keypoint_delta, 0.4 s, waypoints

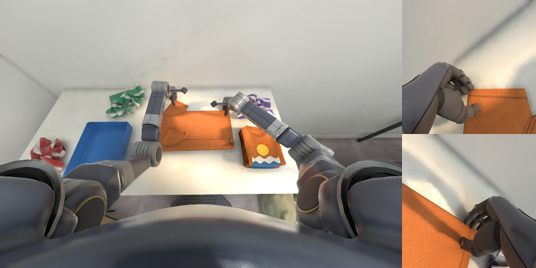R 145 644 493, 0 100 0, -1 0 100, 24, tips 15 27 124, 21 67 125, 4 66 125, -13 67 122, -28 69 109. L -167 645 576, 0 100 0, 1 0 -100, 26, tips 15 -26 124, 21 -68 125, 4 -67 125, -13 -68 122, -27 -70 109. Base. Head 0 62. Camera 660, 0 88 47, 100 0 0

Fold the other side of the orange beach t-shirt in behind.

R500503501501499493501501502t500500500i500500500m500500500r500500500l500500500 L500503500499499494499500503t500501500i500500500m500500500r500500500l500500500 B501500500
